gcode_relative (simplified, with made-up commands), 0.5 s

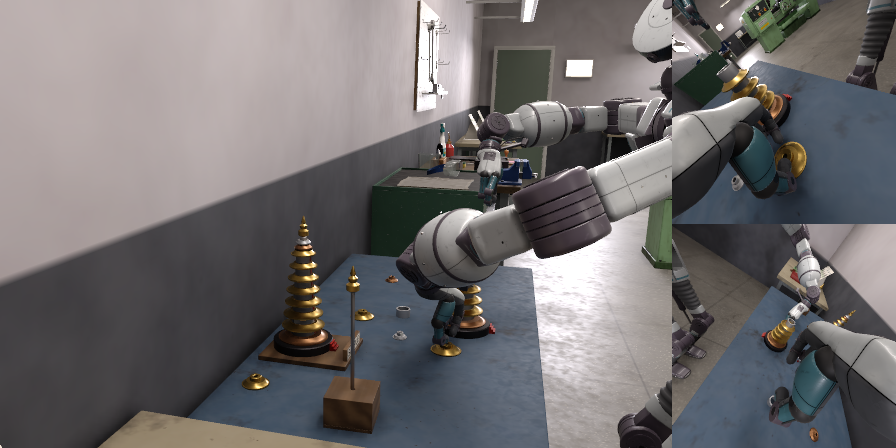R 505 -369 269, 0 4 -100, 12 99 4, 29, tips 24 24 133, 25 93 135, 9 54 92. L 568 126 29, -2 -3 -100, 27 96 -4, 17, tips 24 -32 133, 26 -84 135, 9 -54 93. Base. Camera 452 1531 603, 26 -94 -21, -96 -27 1

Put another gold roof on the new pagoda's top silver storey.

T1 G91 G1 X0.0 Y0.0 Z0.0 A0.0 B0.0 C0.0 S28.6
T2 G91 G1 X0.0 Y0.1 Z-19.3 A0.0 B0.0 C0.0 S17.0
